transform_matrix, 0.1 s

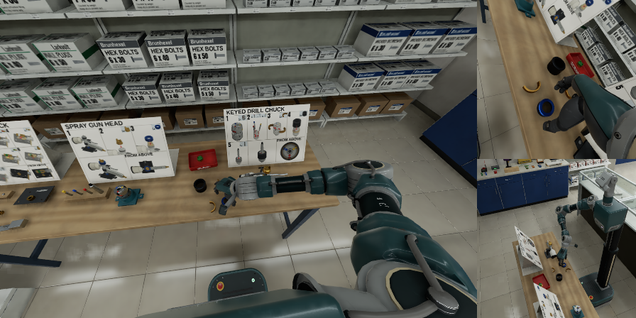R 429 1 54, -1 1 -100, 76 65 -1, 77, tips 15 1 125, 24 93 126, 6 93 125, -10 40 66, -21 39 60. Base. Head -8 52. Camera 128 -14 711, 61 -8 -79, -14 -99 0
matrix: -0.647 0.762 -0.011 0.429 0.762 0.647 0.005 0.001 0.011 -0.005 -1.000 0.054; gripper: 0.077; thumb: 0.015 0.001 0.125; index: 0.024 0.093 0.126; middle: 0.006 0.093 0.125; ring: -0.010 0.040 0.066; little: -0.021 0.039 0.060
base: 0.000 0.000 0.000
head: -0.140 0.908

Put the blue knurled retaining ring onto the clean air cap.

matrix: -0.647 0.762 -0.011 0.429 0.762 0.647 0.005 0.002 0.011 -0.005 -1.000 0.044; gripper: 0.071; thumb: 0.015 0.005 0.125; index: 0.024 0.089 0.126; middle: 0.006 0.087 0.125; little: -0.022 0.040 0.059
